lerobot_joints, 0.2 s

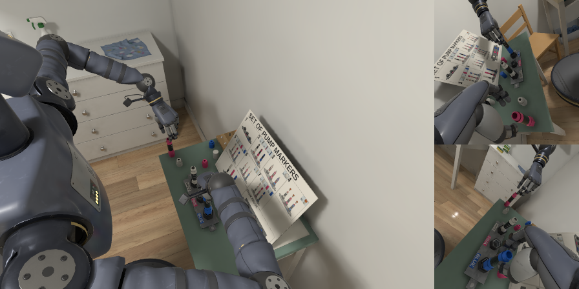R joints 69 25 -101 104 71 -40 -7, 398 54 134, 0 0 -100, 3 100 0, 15, tips 15 30 124, 24 61 126, 6 61 125, -10 41 57, -21 41 52. L joints 33 88 -67 102 126 -43 -84, 368 398 136, 0 0 -100, -35 94 0, 43, tips 15 -18 124, 24 -76 125, 7 -75 125, -10 -40 66, -21 -39 60. Torso joints 823. Camera 243 -423 929, 26 63 -73, 91 -41 -3
{"right_j1.pos": 69.0, "right_j2.pos": 24.9, "right_j3.pos": -100.6, "right_j4.pos": 103.6, "right_j5.pos": 70.6, "right_j6.pos": -39.7, "right_j7.pos": -7.1, "right_grip.pos": 16, "right_thumb_x.pos": 15.2, "right_thumb_y.pos": 30.3, "right_thumb_z.pos": 123.7, "right_index_x.pos": 24.2, "right_index_y.pos": 60.8, "right_index_z.pos": 125.5, "right_middle_x.pos": 6.3, "right_middle_y.pos": 60.8, "right_middle_z.pos": 125.3, "right_ring_x.pos": -10.0, "right_ring_y.pos": 41.1, "right_ring_z.pos": 57.0, "right_little_x.pos": -21.4, "right_little_y.pos": 40.5, "right_little_z.pos": 52.0, "left_j1.pos": 32.9, "left_j2.pos": 88.1, "left_j3.pos": -67.2, "left_j4.pos": 101.8, "left_j5.pos": 126.0, "left_j6.pos": -42.6, "left_j7.pos": -84.3, "left_grip.pos": 45, "left_thumb_x.pos": 14.8, "left_thumb_y.pos": -17.6, "left_thumb_z.pos": 124.4, "left_index_x.pos": 23.6, "left_index_y.pos": -76.1, "left_index_z.pos": 125.4, "left_middle_x.pos": 6.7, "left_middle_y.pos": -75.3, "left_middle_z.pos": 124.8, "left_ring_x.pos": -9.8, "left_ring_y.pos": -40.4, "left_ring_z.pos": 66.0, "left_little_x.pos": -21.4, "left_little_y.pos": -38.7, "left_little_z.pos": 59.9, "t1.pos": 823.3}

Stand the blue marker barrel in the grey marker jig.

{"right_j1.pos": 68.7, "right_j2.pos": 24.6, "right_j3.pos": -100.6, "right_j4.pos": 103.2, "right_j5.pos": 70.1, "right_j6.pos": -39.4, "right_j7.pos": -7.0, "right_grip.pos": 1, "right_thumb_x.pos": 16.0, "right_thumb_y.pos": 43.6, "right_thumb_z.pos": 120.6, "right_index_x.pos": 22.7, "right_index_y.pos": 53.5, "right_index_z.pos": 123.3, "right_middle_x.pos": 6.1, "right_middle_y.pos": 54.3, "right_middle_z.pos": 122.8, "right_ring_x.pos": -10.3, "right_ring_y.pos": 41.5, "right_ring_z.pos": 56.8, "right_little_x.pos": -21.1, "right_little_y.pos": 40.7, "right_little_z.pos": 51.8, "left_j1.pos": 32.7, "left_j2.pos": 87.8, "left_j3.pos": -67.3, "left_j4.pos": 101.3, "left_j5.pos": 126.4, "left_j6.pos": -42.9, "left_j7.pos": -85.2, "left_grip.pos": 45, "left_thumb_x.pos": 14.8, "left_thumb_y.pos": -17.0, "left_thumb_z.pos": 124.4, "left_index_x.pos": 24.4, "left_index_y.pos": -76.3, "left_index_z.pos": 125.3, "left_middle_x.pos": 6.7, "left_middle_y.pos": -75.0, "left_middle_z.pos": 124.9, "left_ring_x.pos": -9.8, "left_ring_y.pos": -40.5, "left_ring_z.pos": 65.5, "left_little_x.pos": -21.2, "left_little_y.pos": -38.7, "left_little_z.pos": 60.0, "t1.pos": 823.4}
